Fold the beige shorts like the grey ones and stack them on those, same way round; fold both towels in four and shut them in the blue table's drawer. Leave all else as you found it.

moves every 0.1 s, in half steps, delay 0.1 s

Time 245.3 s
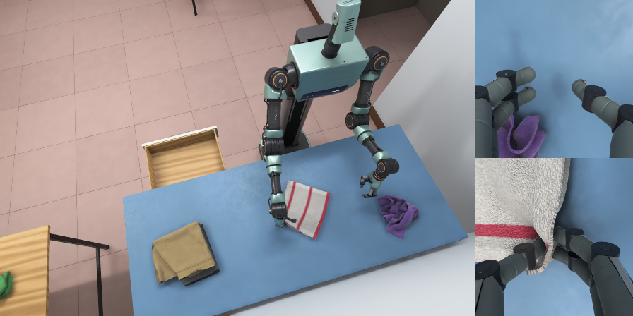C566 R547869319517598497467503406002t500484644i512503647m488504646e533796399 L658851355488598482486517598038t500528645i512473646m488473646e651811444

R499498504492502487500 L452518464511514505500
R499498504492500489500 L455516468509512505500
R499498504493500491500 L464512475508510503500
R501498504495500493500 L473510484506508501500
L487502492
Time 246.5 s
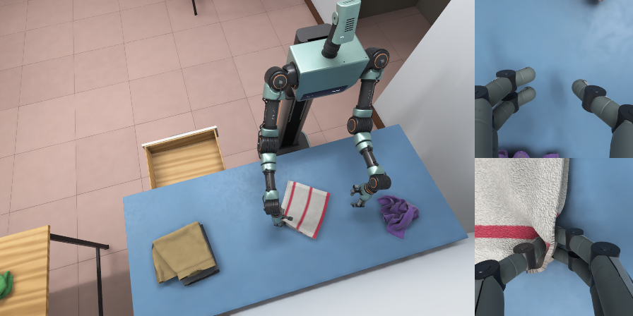C566 R546869319528596490466500406002t500484644i512503647m488504646e527800404 L645855346483598493497507600038t500528645i512473646m488473646e647800430

hold
hold
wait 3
R503496504 B501500499
R507496505 B502500497
R511498505500498500500 B503501494
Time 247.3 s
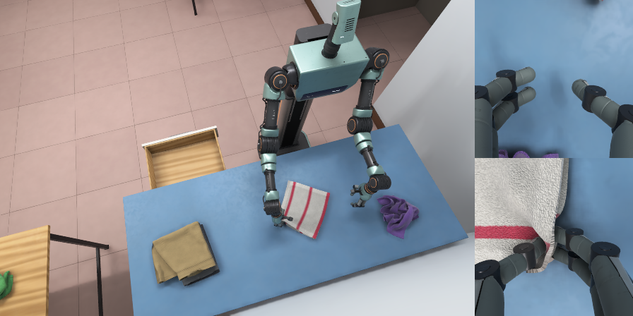C566 R547869319528596490466500406002t500484644i512503647m488504646e528800404 L645855346483598493497507600038t500528645i512473646m488473646e647800429

R515498504500496500500 L500500502 B503502492
R517498504498496500500 B504502491
R521496505498496500500 B506502489
R521498507500494500500 B507503488
R525498504500494500500 B507504486
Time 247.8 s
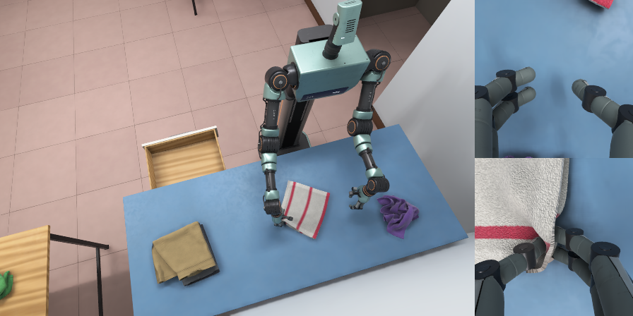C566 R547869319527596490466500406002t500484644i512503647m488504646e528800404 L642856343483598493500507600038t500528645i512473646m488473646e646800426

R529498506500494500500 B508504484
R531496508500492500500 B509504482
R532498510500492500500 B510504481
R536498509500492500500 B510504479
R538498509500492500500 B511504479
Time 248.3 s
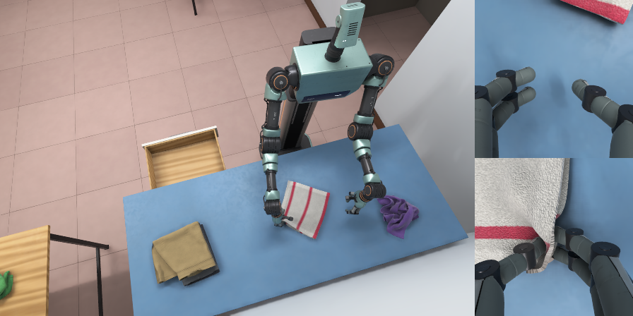C566 R547869319527596490466500406002t500484644i512503647m488504646e530801404 L636856336483598494506507600038t500528645i512473646m488473646e645800419

R540496508500490500500 B512505477
R540498508500490500500 B512506477
R542498508500490500500 B512506476
R544498510500490500500 B513505475
R544496510500490500500 B513505474
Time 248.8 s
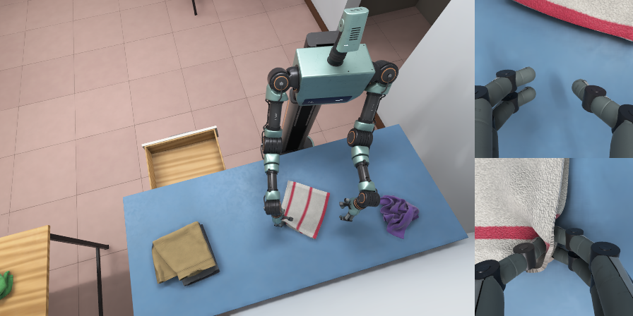C566 R547869319527596490466500406002t500484644i512503647m488504646e533802404 L628856327482598496514507599038t500528645i512473646m488473646e643800410

R542498510500490500500 B513506474
R542498508498490500500 B513506475
R544498510498488500500 B513506475
R544498510500490500500 B513505475
R544498510500490500500 B513506474
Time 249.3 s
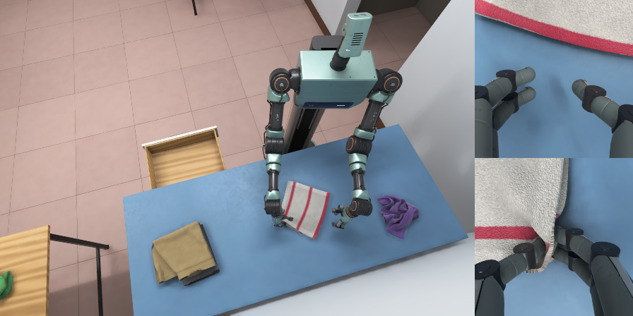C566 R547869319527596490466500406002t500484644i512503647m488504646e536803404 L617856318482598497523507597038t500528645i512473646m488473646e640800399

R542498508500490500500 B512505476
R542498508500490498500 B512505477
R538496509500490500500 B512505477
R538498509500490500500 B511505478
R535498507500492500500 B510505479
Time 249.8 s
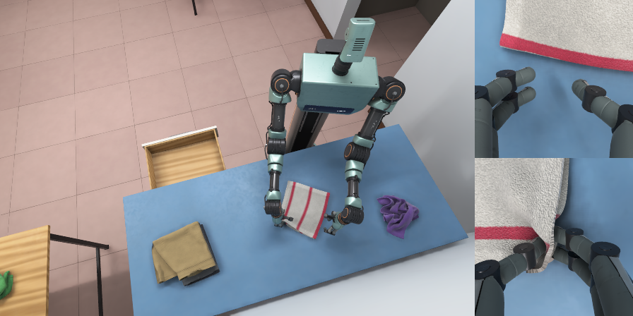C566 R547869319527596490466500406002t500484644i512503647m488504646e539804404 L605856310482598499532507594038t500528645i512473646m488473646e635800387

R533498507500492500500 B510504481
R532496510500492500500 B510504481
R529498508500494500500 B509504483
R525498506500494500500 B508504485
R523498507500494500500 B507503486
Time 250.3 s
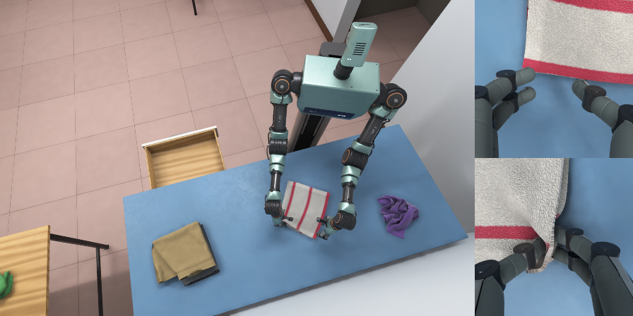C566 R547869319527596490466500406002t500484644i512503647m488504646e542805403 L596856305482598501538507592038t500528645i512473646m488473646e632800380

R521498505 B506502488
R519498505500496500500 B505502489
R513496504 B504502491
R510498503498496500500 B503502494
R508498503 B502501496
